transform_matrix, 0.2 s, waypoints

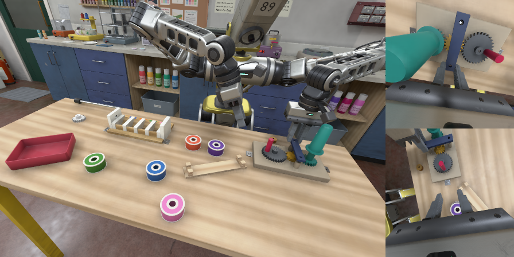R 413 -13 142, 5 44 -90, 99 -13 0, 36. L 377 185 68, 0 0 -100, -14 -99 0, 21. Base. Camera 890 -120 411, -83 -7 -56, -12 99 5
right matrix: 0.116 0.992 0.055 0.413 0.891 -0.128 0.436 -0.013 0.439 -0.002 -0.898 0.142; gripper: 0.036
left matrix: 0.990 -0.138 0.001 0.377 -0.138 -0.990 0.004 0.185 0.000 -0.004 -1.000 0.068; gripper: 0.021
base: 0.000 0.000 0.000

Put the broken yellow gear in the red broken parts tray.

right matrix: 0.117 0.992 0.055 0.415 0.889 -0.130 0.439 0.034 0.442 -0.002 -0.897 0.140
left matrix: 0.990 -0.141 0.002 0.375 -0.141 -0.990 0.000 0.184 0.002 -0.001 -1.000 0.078; gripper: 0.000
